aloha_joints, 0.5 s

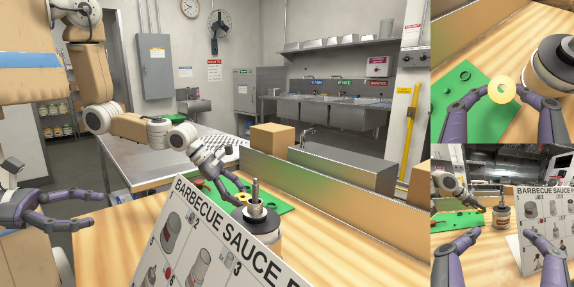R joints 1 -5 -39 77 -21 -4 83, 337 152 203, 47 86 -20, 88 -48 0, 75, tips 0 -46 146, 0 45 146. L joints -8 2 27 92 0 -43 97, 379 513 97, 58 37 -73, 53 -85 -1, 41, tips 0 29 145, 0 -29 146. Torso joints 745. Camera 806 59 436, -73 63 -28, 66 75 -5
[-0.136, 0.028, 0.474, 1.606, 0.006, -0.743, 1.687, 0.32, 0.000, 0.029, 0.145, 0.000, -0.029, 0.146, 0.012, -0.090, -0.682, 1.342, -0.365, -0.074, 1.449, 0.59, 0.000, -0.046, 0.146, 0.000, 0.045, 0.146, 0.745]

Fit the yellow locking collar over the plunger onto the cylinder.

[-0.044, 0.038, 0.509, 1.921, -0.229, -1.126, 1.752, 0.21, 0.000, 0.007, 0.138, 0.000, 0.003, 0.134, 0.012, -0.091, -0.682, 1.343, -0.365, -0.076, 1.450, 0.59, 0.000, -0.046, 0.146, 0.000, 0.045, 0.146, 0.745]
